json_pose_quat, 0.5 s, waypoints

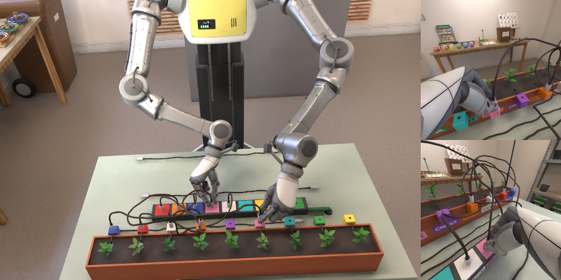R 700 -58 60, 44 21 -87, 50 -87 5, 0, tips 17 39 135, 17 61 137, 7 48 67, -11 47 60. L 825 94 129, 4 -52 -85, -100 0 -4, 0, tips 16 -38 136, 17 -60 137, 7 -48 68, -11 -47 60. Base. Camera 1483 -14 995, -76 -3 -65, 1 100 -6
{"right": {"position": [0.700, -0.058, 0.060], "rotation": [0.044, -0.933, -0.254, -0.250], "gripper": 0.000, "thumb": [0.017, 0.039, 0.135], "index": [0.017, 0.061, 0.137], "middle": [0.007, 0.048, 0.067], "ring": [-0.011, 0.047, 0.060]}, "left": {"position": [0.825, 0.094, 0.129], "rotation": [0.175, 0.677, -0.685, 0.205], "gripper": 0.000, "thumb": [0.016, -0.038, 0.136], "index": [0.017, -0.060, 0.137], "middle": [0.007, -0.048, 0.068], "ring": [-0.011, -0.047, 0.060]}, "base": [0.000, 0.000, 0.000]}

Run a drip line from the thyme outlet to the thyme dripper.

{"right": {"position": [0.699, -0.058, 0.047], "rotation": [0.044, -0.934, -0.255, -0.248], "thumb": [0.022, 0.076, 0.118], "index": [0.025, 0.024, 0.116], "middle": [0.007, 0.049, 0.067]}, "left": {"position": [0.824, 0.094, 0.116], "rotation": [0.175, 0.678, -0.684, 0.203], "thumb": [0.022, -0.076, 0.118], "index": [0.025, -0.022, 0.117]}}
